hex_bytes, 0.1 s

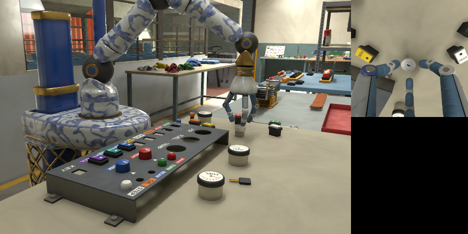R 226 261 1016, 0 100 -1, 85 0 -53, 48, tips 0 -32 146, 27 16 146, -28 16 146. Base. Camera 322, 0 24 97, 100 -1 0

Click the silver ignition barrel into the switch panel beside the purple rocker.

8048027FF8057FB811AA2800800800800800800800800800800800800
